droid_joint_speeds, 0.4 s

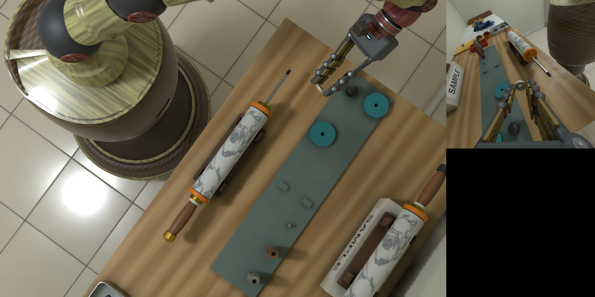R joints -42 44 22 69 -28 91 -6, 509 254 96, -17 -78 -60, -89 39 -25, 25. Torso joints 239. Base. Camera 467 -99 1352, -6 7 -100, 83 56 -1

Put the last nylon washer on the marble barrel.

[-0.30, 0.30, -0.05, -0.14, -0.10, 0.39, -0.28, 0.84, 0.000, 0.000, 0.000, 0.000]
